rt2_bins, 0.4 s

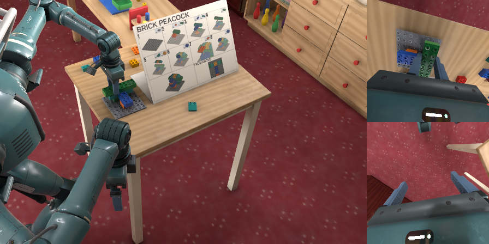R 381 -168 212, 0 0 -100, 0 100 0, 110. L 324 363 66, 0 1 -100, -49 87 1, 31. Base. Camera 462 -736 1077, 8 67 -74, 100 -6 6

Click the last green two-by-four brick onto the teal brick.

0 128 128 128 128 128 128 0 128 128 137 128 128 128 255 128 128 128
